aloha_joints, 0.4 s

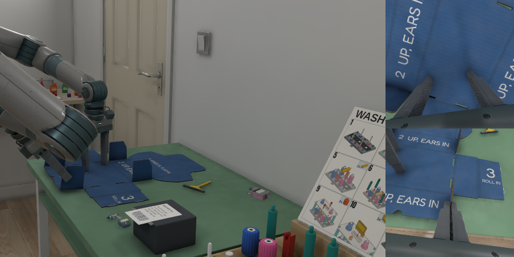R joints 48 30 -102 132 5 -104 104, 445 -107 809, 61 -5 -79, -7 -100 1, 2. L joints 70 19 -100 85 72 -73 4, 597 56 775, 0 0 -100, -92 -40 0, 78. Torso joints 776. Base. Camera 37 -1428 1298, 53 82 -24, 84 -53 4
[1.224, 0.324, -1.744, 1.477, 1.253, -1.270, 0.068, 0.61, 0.838, 0.519, -1.772, 2.304, 0.092, -1.814, 1.813, 0.01, 0.776, 0.000, 0.000, 0.000]

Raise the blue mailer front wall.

[1.218, 0.322, -1.746, 1.471, 1.248, -1.263, 0.070, 0.61, 0.961, 0.561, -1.562, 2.213, 0.667, -1.658, 1.679, 0.00, 0.775, 0.000, 0.000, 0.000]
